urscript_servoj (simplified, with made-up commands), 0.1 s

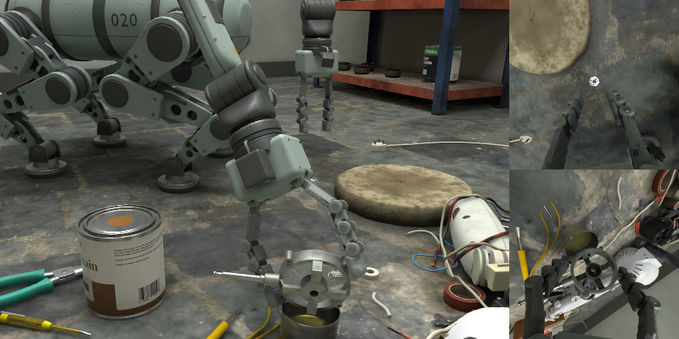R joints 35 35 -100 21 10 -9 0, 536 -592 84, 48 -38 -79, 85 -2 52, 90. L joints 38 14 -85 68 43 -63 10, 448 2 132, 3 -4 -100, -80 -60 0, 46. Torso joints 43. Camera 594 -1053 361, -25 92 -31, 96 26 1
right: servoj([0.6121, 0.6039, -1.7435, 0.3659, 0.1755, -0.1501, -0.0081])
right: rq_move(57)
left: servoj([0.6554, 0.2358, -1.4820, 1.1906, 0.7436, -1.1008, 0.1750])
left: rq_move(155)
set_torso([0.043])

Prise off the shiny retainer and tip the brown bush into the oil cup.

right: servoj([0.5863, 0.6003, -1.6810, 0.3801, -0.0921, -0.2004, 0.0139])
right: rq_move(77)
